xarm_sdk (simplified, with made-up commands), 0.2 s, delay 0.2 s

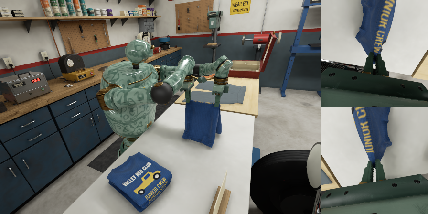R 431 59 223, 5 0 -100, 0 -100 0, 8. L 595 59 223, -5 -1 -100, 0 100 -1, 8. Base. Camera 732 -768 631, -46 77 -45, 88 48 -8
right.set_servo_cartesian([430.9, 58.6, 223.5, -179.8, -2.7, 0.1])
right.set_gripper_position(65)
left.set_servo_cartesian([595.0, 58.7, 223.0, -179.4, -2.9, 179.8])
left.set_gripper_position(65)
base.move(0.0, 0.0, 0.0)

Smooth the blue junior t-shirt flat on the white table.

right.set_servo_cartesian([428.0, 58.6, 251.1, -179.9, -2.7, 0.1])
right.set_gripper_position(64)
left.set_servo_cartesian([592.5, 58.7, 252.1, -179.3, -2.9, 179.8])
left.set_gripper_position(61)
